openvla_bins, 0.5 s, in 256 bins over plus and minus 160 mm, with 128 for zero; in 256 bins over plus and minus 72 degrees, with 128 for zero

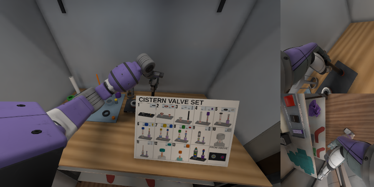R 121 587 322, -75 -30 59, 21 74 64, 96, tips 15 -12 123, 21 106 124, 4 106 125, -13 107 122. L 86 -30 605, -1 79 61, -50 53 -69, 13, tips 16 -31 124, 24 -59 126, 6 -59 125, -10 -40 63. Base. Head 35 37. Camera 1338, 0 -79 -61

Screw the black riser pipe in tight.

128 128 128 128 128 128 255 128 128 128 128 128 128 128 128 128 128 128 128 127 128 128 128 196 180 0 128 124 125 128 131 126 127 130 126 128 127 124 128 128 128 128 128
